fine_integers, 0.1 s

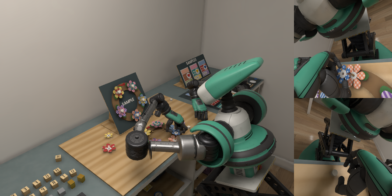R 334 -152 43, 0 0 -100, -86 50 0, 16, tips 17 25 106, 17 69 108, 6 43 74, -10 40 66, -21 39 60. L 353 81 61, -1 -1 -100, 86 51 -2, 22, tips 17 -21 106, 17 -72 107, 7 -44 71, -10 -41 63, -21 -40 56. Base. Camera -261 983 829, 60 -66 -45, -75 -67 -2
33434,-15160,4338,-15661,27219,-42,1604,1730,2529,10587,1710,6917,10759,613,4349,7435,-998,4013,6619,-2149,3913,5985,35262,8095,6125,-15483,-27281,251,2205,1668,-2096,10607,1665,-7216,10727,652,-4386,7079,-987,-4099,6262,-2102,-3956,5640,0,0,0

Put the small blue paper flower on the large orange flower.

33433,-15170,4336,-15659,27219,-42,1624,1732,2521,10589,1710,6923,10754,612,4350,7512,-1007,3959,6590,-2101,3915,6026,35060,8783,5688,-15362,-27346,253,2110,1661,-2136,10590,1659,-7093,10694,650,-4386,7069,-998,-4119,6262,-2066,-3954,5621,-19,-1,0
